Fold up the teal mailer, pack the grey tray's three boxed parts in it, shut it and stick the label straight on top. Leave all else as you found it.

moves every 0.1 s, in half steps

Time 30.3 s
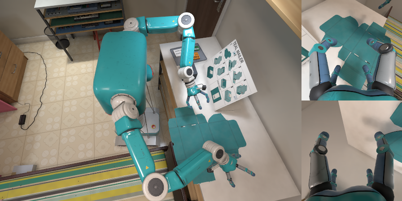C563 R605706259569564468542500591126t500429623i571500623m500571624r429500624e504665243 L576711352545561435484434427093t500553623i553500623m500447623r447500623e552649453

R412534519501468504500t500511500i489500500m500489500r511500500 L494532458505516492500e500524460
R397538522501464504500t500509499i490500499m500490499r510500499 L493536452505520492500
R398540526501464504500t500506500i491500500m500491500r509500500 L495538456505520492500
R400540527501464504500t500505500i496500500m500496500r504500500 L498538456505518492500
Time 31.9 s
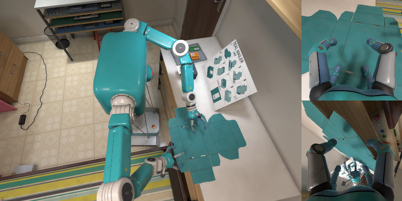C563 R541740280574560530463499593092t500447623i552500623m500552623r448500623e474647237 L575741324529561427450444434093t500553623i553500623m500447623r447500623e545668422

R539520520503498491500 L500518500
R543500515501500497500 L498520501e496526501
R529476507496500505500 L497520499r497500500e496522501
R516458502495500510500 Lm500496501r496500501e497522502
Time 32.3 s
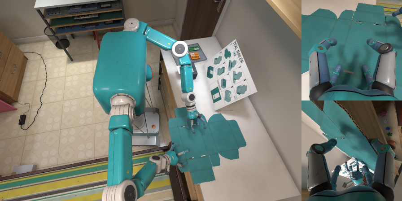C563 R548741283576558531462500593092t500447623i554500623m500552623r448500623e476653236 L575742324530561427450444433088t500553623i553500623m500451622r451500622e545669422

R517452501494500516500 Lm500494501r494500501
R524458504492500517500 Lm500493501r493500501
R525466505494500516500i495500500 Lm500492501r491500501
R527474504495500515500i493500501 Lm500492501r489500500
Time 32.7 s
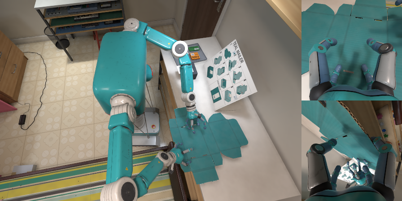C563 R552733284569567527463500593092t500447623i559500622m500552623r448500623e477645238 L575741324530561427450445433089t500553623i553500623m500451622r454500623e545669422

R530478506494500513500i491500501 Lm500491501r487500500
R534480509494500513500i489500501 Lm500490501r486500500
R538484511497498514500i487500501 Lm500489501r484500500
R544490512497498514500i485500501 Lm500488501r482500499
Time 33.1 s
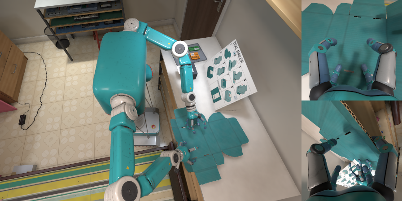C563 R558730285562575525463500593092t500447623i561500622m500552623r448500623e480644238 L576741324531561427450445433088t500553623i553500623m500451623r455500623e545669422

R548494512495500515500i484500501 Lm500487501r480500499
R548500514495500515500i482500501 Lm500486500r479500498
R548506514496500512500i481500501 Lm500485500r478500498
R544512512497500509500i481500501 Lm500484499r477500497
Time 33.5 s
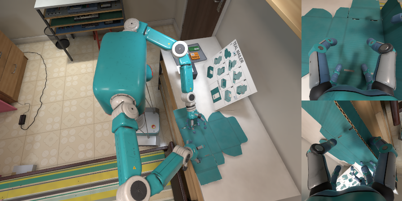C563 R566730286554581522462500593092t500447623i559500622m500552623r448500623e489649239 L576742325531561427450445433088t500553623i553500623m500452624r454500624e545670422

R540514510498500508500i481500501e543522508 L494518499m500482499r476500497
R528512506i483500500e534512509 Lr475500496
Re518504505 Lm500481498r474500496
R506500501 Lm500480498r473500495
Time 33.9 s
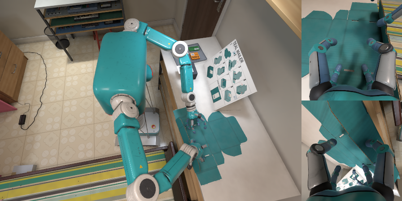C563 R572733288550584521462499593092t500447623i550500623m500552623r448500623e495651240 L576742324531561427450445433088t500553623i553500623m500452624r452500624e545670422

Ri489500500 Lm500479498r472500495
Ri490500500 Lm500478497r472500494
Ri491500500 Lr471500494
Ri492500500 Lm500477496r471500493
Ri493500501 Lm500477496r470500493
Ri494500501 Lm500476496r470500493
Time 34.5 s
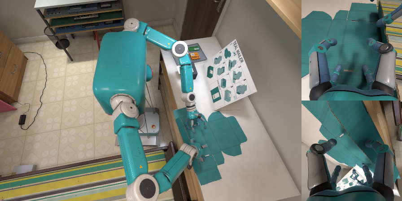C563 R572732288550584521462499593092t500447623i549500623m500552623r448500623e495651240 L576741324530561427450445433089t500553623i553500623m500450624r450500623e545670422

R504500499500500500500 Lm500476495r470500493
R492486495498500501500i495500500 Lm500475495r470500493
R476464489498502504500i495500500 Lr469500493
R474452471497504509500i496500500 Lm500474495r469500492
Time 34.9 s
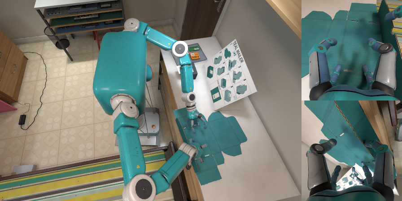C563 R569729287549585520463500593092t500447623i549500624m500552623r448500623e492648240 L576741324530561427450444433090t500553623i553500623m500450623r449500623e545670422

R483454449494506513500i497500500
R497466423494508516500i500500499 Lm500474494r469500492
R505480406495510518500i505500500 Lm500473494r468500492
R505490427i506500500
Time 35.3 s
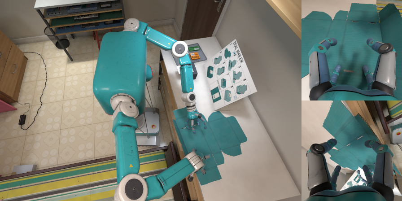C563 R568721272540590514468500595092t500447623i548500623m500552623r448500623e486642240 L576741324530561427450444434091t500553623i553500623m500449623r448500623e545670422

R504496469499502506500i505500500 Lm500473494
hold
R502500499 Lm500473494
Lr468500491
Lm500472493
hold
R503502498
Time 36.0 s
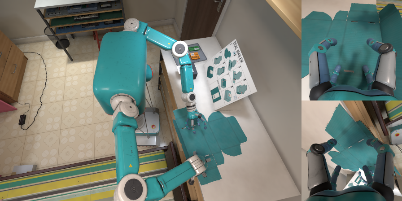C563 R568721268538591513469500595092t500447623i553500623m500552623r448500623e486642240 L576741324530561427450444434092t500553623i553500623m500448623r447500623e545669422

Lm500472493
R502502499 Lr469500492
hold
hold
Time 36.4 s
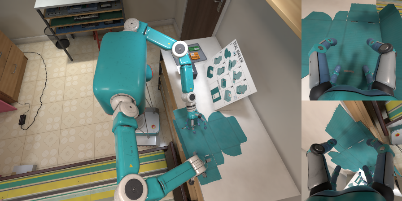C563 R568721268538591513469500595092t500447623i553500623m500552623r448500623e486642240 L576741324530561426450444434092t500553623i553500623m500447623r447500623e545669422

R493500504509514499500 Lm500472493
R484502513515528497500
R480502513518532498500
R481500515518530498500 Lr470500492
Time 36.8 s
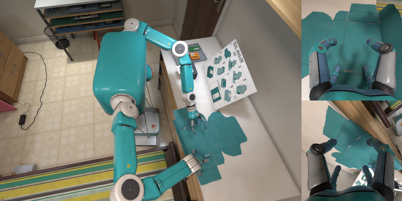C563 R565722271542589515487490599092t500447623i553500623m500552623r448500623e483641239 L576741324530561426450444434093t500553623i553500623m500447623r447500623e545669422

R481502515519532500500
R481502515519532500500
R483502514518532498500
R483502514518530498500
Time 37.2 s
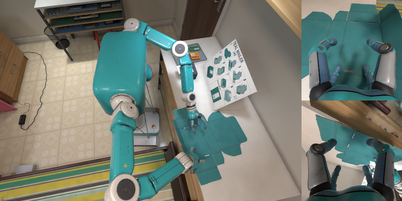C563 R561722274547587516510477597092t500447623i553500623m500552623r448500623e480639239 L576741324530561427450444434093t500553623i553500623m500447623r447500623e545669422

R482502516518530498500
R481502515518532498500 Lr471500493
R480506518518530498500
R478510521517526496500
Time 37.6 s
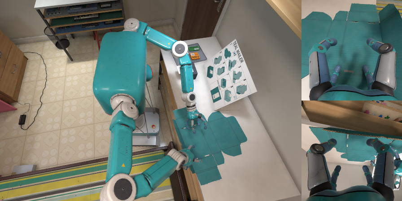C563 R556723278553583516530464588092t500447623i553500623m500552623r448500623e477638240 L576741324530561426450444434093t500553623i553500623m500447623r447500623e545669422

R477518527513518491500
R476524532510512486500
R477530539509506485500
R485536543508502483500
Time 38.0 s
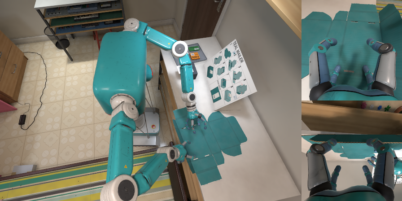C563 R552728284560578518533456583092t500447623i553500623m500552623r448500623e478640239 L576741324530561426450444434093t500553623i553500623m500447623r447500623e545669422

R498536544506500484500 Lm500473494
R517526537503500491500
R532512524
R541498516498500501500 Lr472500493
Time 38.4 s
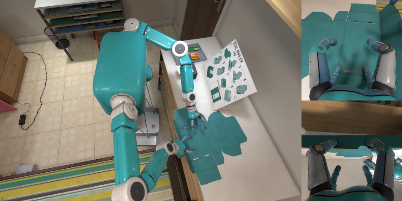C563 R555734293566573520529451582092t500447623i553500623m500552623r448500623e485649238 L576741324530561427450444434093t500553623i553500623m500447623r447500623e545669422

R544490512498500504500
R546490513498500508500
R548496512498500511500
R546502513498500511500t500501501e547504510
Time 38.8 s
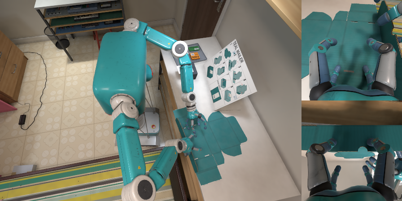C563 R564733295561577518533455583093t500446623i554500623m500552623r448500623e492652239 L576741324530561427450445434093t500553623i553500623m500447623r447500623e545669422

R544508512497500509500t500502501
R539510513497500509500i498500500
R532512508497500507500i497500500
R520506506t500503500
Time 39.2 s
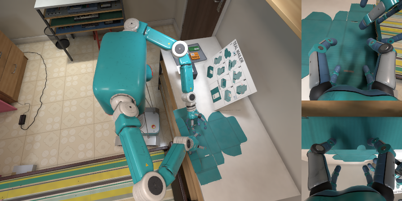C563 R570735297556581516535459584094t500445623i555500623m500552623r448500623e501653242 L576741324530561427450445434093t500553623i553500623m500447623r447500623e545669422

Ri496500500 Lm500474494
Rt500504500 Lr473500494
hold
hold
Rt500503500
Ri497500501
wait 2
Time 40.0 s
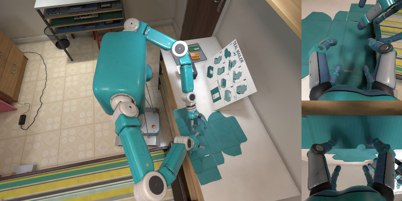C563 R571735298556581516535459584091t500448623i553500623m500552623r448500623e502653242 L576741324530561426450445434093t500553623i553500623m500447623r447500623e545669422

R498494497501500502500i496500501
R486476493499500506500 Lm500475494
R479460490496500512500
R485458488494500520500
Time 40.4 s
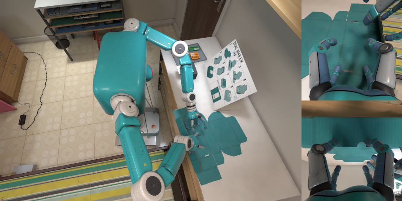C563 R568731296552584515537461584090t500449623i552500624m500552623r448500623e499649242 L576741324530561427450445434093t500553623i553500623m500447623r447500623e545669422

R496468491491500527500t500500499i498500500
R507484488490500533500t500499500i499500500
R514496488491500534500t500498500i502500499
R520502487491500534500
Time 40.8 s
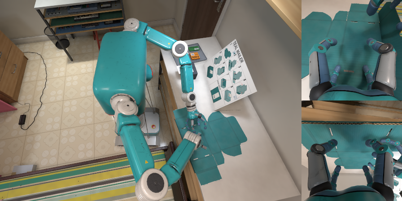C563 R568727294532594510544476586091t500448623i550500624m500553623r447500623e504645244 L576741324530561426450444434093t500553623i553500623m500447623r447500623e545669422

R520504487489500534500
R520506487489500534500
R518512488492500532500i501500500
R514530493493500526500 Lm500476494r474500493
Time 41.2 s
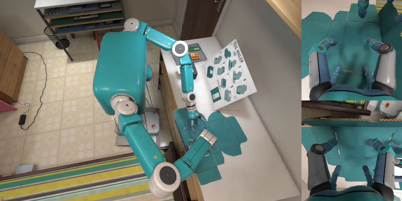C563 R572729292508600503548494588092t500448623i552500623m500553623r447500623e515647249 L576741324530561426450444434093t500553623i553500623m500447623r447500623e545669422

R508550497495500518500
R500574500e531530518
R497576502499500503500e522532512 Lr474500494
R497544502 Lm500476495
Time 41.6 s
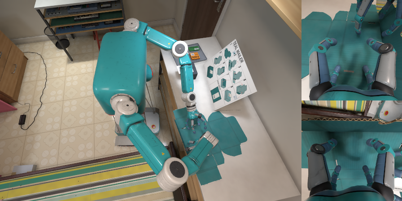C563 R572741291500600500548500588092t500447623i553500623m500553623r447500623e522654253 L576741324530561427450444434093t500553623i553500623m500447623r447500623e545669422

hold
hold
R502498499
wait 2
R503498501
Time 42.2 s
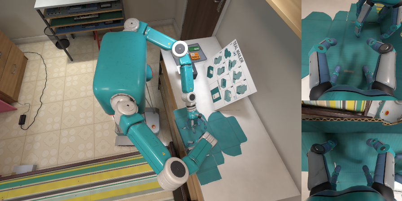C563 R572744292500600500548500588092t500447623i553500623m500553623r447500623e522655253 L576741324530561427450444434093t500553623i553500623m500447623r447500623e545669422

Lr475500494
hold
hold
R498506497 L495520503m500477495
R491514494 L495518503
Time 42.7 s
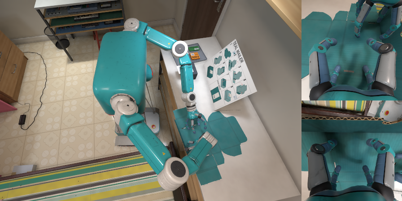C563 R572744292500600500548500588092t500447623i553500623m500553623r447500623e522655254 L576741324530561427450444434093t500553623i553500623m500447623r447500623e545669422

R486514493 L495514503r475500495
R484508494 L495512503
R482502498500504500500 L497512502
R482500502500508500500
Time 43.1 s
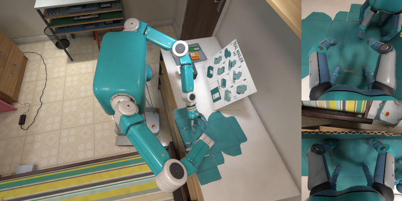C563 R568746291500600500549500587091t500448623i553500623m500553623r447500623e520655252 L576741324530561427450444434096t500553623i553500623m500444623r444500623e545669422

R482500502500508500500 Lm500481496r479500495
R482500502500508500500 Lm500488497r480500495
R482500502500510500500t500498500 Lm500488498r481500495
R485500503501510502500t500497500 Lm500489498r482500495
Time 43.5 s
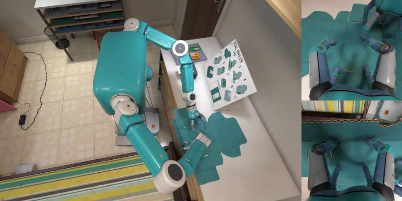C563 R565746291501600500554500584090t500449623i553500623m500553623r447500623e519655251 L576740324529561426450444434098t500553623i553500623m500442623r443500623e545668422

R501500502 Lm500490498r483500495
R517498503t500496500 Lm500491498r484500496
R517496503 Lr485500496
Rt500500501 Lm500492498r486500497
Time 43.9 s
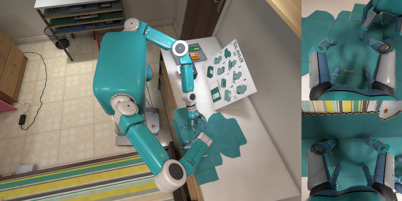C563 R567746292500600501556500583093t500446623i553500623m500553623r447500623e520655252 L576741324529561427450444434097t500553623i553500623m500442623r442500622e545668422

Rt500501500 L496514501m500493499r487500498
Lm500494499r488500498
Lm500495499r489500498
Lm500496500r490500499
Lm500497500r491500499
Lm500498500r492500499
Lm500499500r493500500
Lm500501500r494500500
Lr495500500
Lm500502500
Lm500503500r496500500
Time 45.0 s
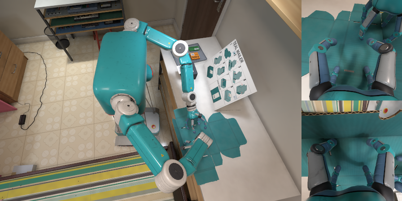C563 R567746292500600501556500583092t500447623i553500623m500553623r447500623e520655252 L576741324529561426450444434097t500553623i553500623m500442623r442500623e545668422

R498500501e491522494 Lm500504500r497500500e498516501
Re486540490 Lm500505501r498500501
Re483544489 Lm500506501r499500501
Re485538491 Lm500507501r500500501
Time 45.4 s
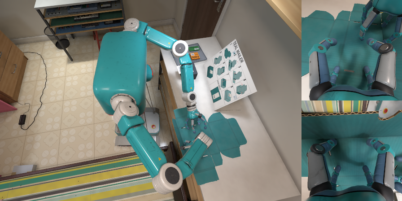C563 R567746292500600501556500583092t500447623i553500623m500553623r447500623e517661250 L576741324529561426450444434097t500553623i553500623m500443623r443500623e545668422

Re482540490 Lm500508501r501500501
R500498500e484544494
Re482546495 Lm500508500r500500501
Re484546498 Lm500508500
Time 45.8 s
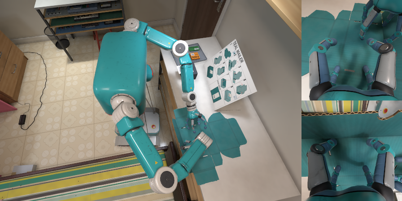C563 R567746292500600501556500583092t500447623i553500623m500553623r447500623e514670248 L576741325529562427450444433095t500553623i553500623m500444623r446500623e545668422

Re483548499 Lm500509500r500500501
Re485550503 Lr499500500
Re484552505 Lm500509500r499500500
Re483552506 Lm500509501
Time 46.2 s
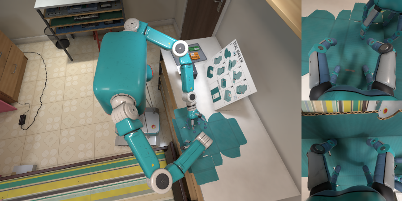C563 R567746292500600501556500583092t500447623i553500623m500553623r447500623e510681249 L576741325530562427450445433094t500553623i553500623m500446623r448500623e545668422

Re486554512 Lm500509501
R509492492499500498500e489542509 Lr497500500
R529478479501500494500e501512504 Lm500510501
R549472466502500489500
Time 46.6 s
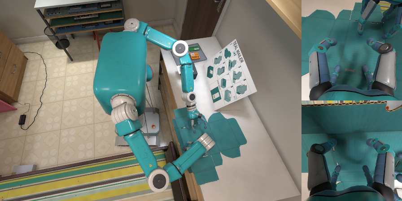C563 R571743289502600501556498583092t500447623i553500623m500553623r447500623e508689250 L576741325530562427450445433094t500553623i553500623m500446623r448500623e545669422

R562478452502502482500
R568484444504502476500 L492508495r496500499
R572488439504502473500 L492506495
R574492437504502473500 Lm500510500
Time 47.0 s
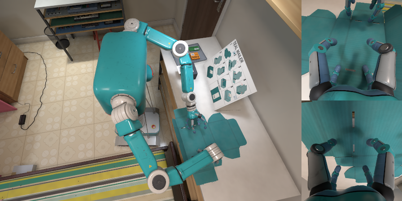C563 R587740277519598504556486582092t500447623i553500623m500553623r447500623e509686250 L576741325530562427450445433092t500553623i553500623m500448623r449500623e545669422

R572492439504500473500 Lm500509500r495500500
R572490439504500473500
R572490439504502473500 L493504497r494500500
R568494439505502475500 Lm500508500
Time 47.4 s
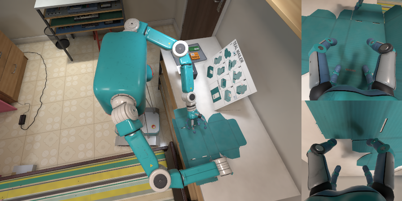C563 R603739264537593507552473581092t500447623i553500623m500553623r447500623e511687251 L576741325530562427450445433091t500553623i553500623m500448623r448500623e545669422

R561500443503502479500 L493502497
R549510454502502484500 Lm500507500
R530520469 Lm500503500
R514526481499500496500 Lm500495500r493500501
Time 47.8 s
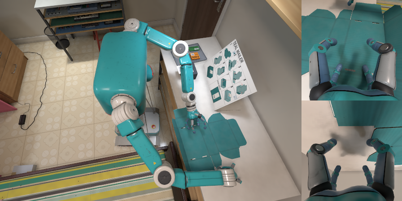C563 R612742255545589508550467580092t500447623i553500623m500553623r447500623e516689255 L576741325529562427450444433086t500553623i553500623m500454623r449500623e545669422

R505528492 L497500499m500493500r492500501
R496522498
R486510500 Lr491500500
R476508499 Lm500498500r491500499
